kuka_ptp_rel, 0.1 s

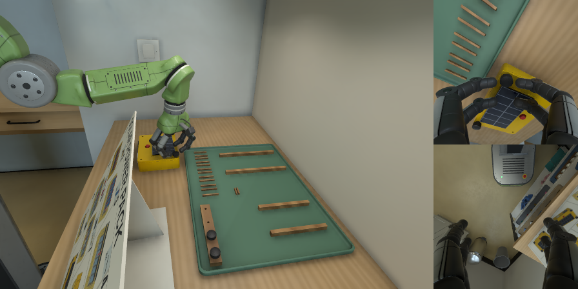R joints -20 -43 87 74 105 165 34, 378 -91 1058, 0 0 -100, 0 100 0, 126, tips 18 -74 147, 18 74 147, -18 74 147, -18 -74 147. L joints 64 2 15 80 128 124 156, 220 558 848, -15 2 -99, -11 -99 0, 27, tips 18 22 131, 18 -21 131, -18 -21 130, -18 21 130. Torso joints 828. Base. Camera 743 175 1237, -58 65 -49, 73 68 5

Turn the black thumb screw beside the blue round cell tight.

L: PTP_REL {A1 0.12, A2 0.19, A3 -0.08, A4 -0.03, A5 -0.27, A6 0.66, A7 2.49}
L: GRIP(26.7)
